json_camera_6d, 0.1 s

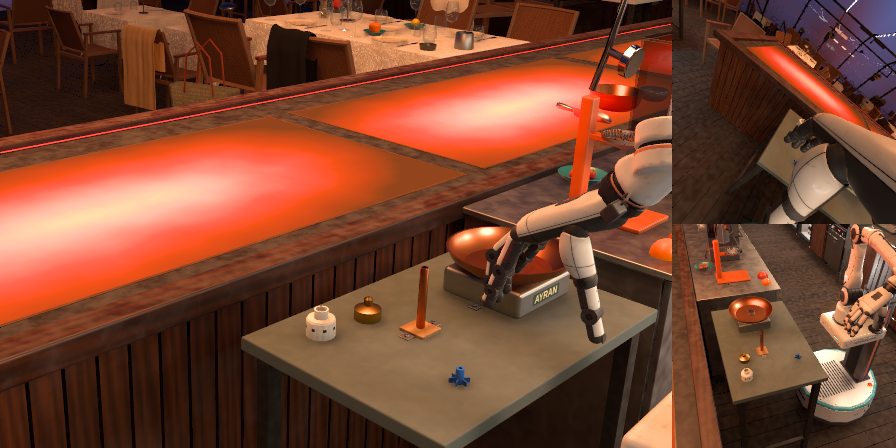R 286 121 1293, -3 93 36, -75 -26 60, 136, tips 21 -16 175, 30 148 177, 6 149 178, -18 150 173, -40 147 146. Base. Camera 1673, 3 -93 -36
{"arm": {"position": [0.286, 0.121, 1.293], "rotation": [-0.657, 0.248, -0.712, -0.754, -0.259, 0.604], "gripper": 0.136, "thumb": [0.021, -0.016, 0.175], "index": [0.030, 0.148, 0.177], "middle": [0.006, 0.149, 0.178], "ring": [-0.018, 0.150, 0.173], "little": [-0.040, 0.147, 0.146]}, "base": [0.000, 0.000, 0.000]}

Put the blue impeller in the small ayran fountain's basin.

{"arm": {"position": [0.286, 0.122, 1.293], "rotation": [-0.656, 0.248, -0.713, -0.754, -0.258, 0.604], "gripper": 0.136, "thumb": [0.021, -0.015, 0.175], "index": [0.030, 0.148, 0.177], "middle": [0.006, 0.149, 0.178], "ring": [-0.018, 0.150, 0.173], "little": [-0.040, 0.147, 0.146]}, "base": [0.002, -0.008, 0.012]}
